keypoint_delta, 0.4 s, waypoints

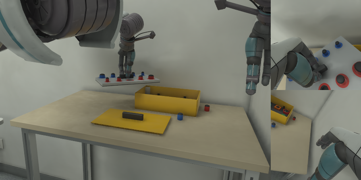R 309 115 544, 0 100 0, 58 0 81, 119, tips 21 -14 152, 30 130 154, 6 130 155. L -39 187 1045, -1 100 0, 33 0 -94, 8, tips 22 -43 153, 28 -71 154, 5 -71 154. Base. Camera 351, 0 25 97, 100 -2 0

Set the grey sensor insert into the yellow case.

R500499500499501500499500500 L639498489490500506513500493t502473489i500517493m501510495 B500500500
